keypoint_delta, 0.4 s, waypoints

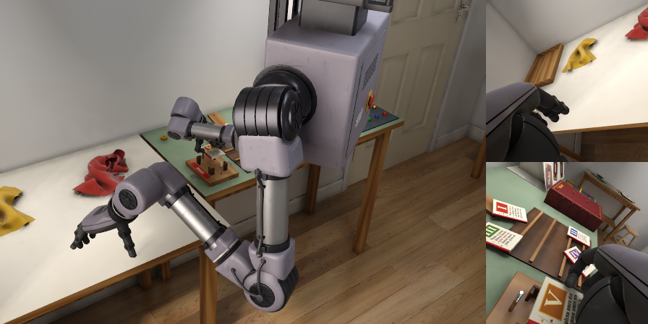R -74 954 1510, -3 100 7, 89 0 47, 32, tips 15 15 111, 24 78 112, 5 45 63, -12 42 57, -28 40 52. L -269 802 856, 0 100 0, 91 0 -41, 96, tips 15 12 123, 26 -105 124, 5 -106 125, -16 -106 122, -40 -102 103. Base. Camera 1039, 2 55 83, 100 -4 0

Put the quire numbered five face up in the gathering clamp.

R502516500512499509485499495t503517496i499484494m500500500r500500501l500500500 L500500500t500500500 B500500500
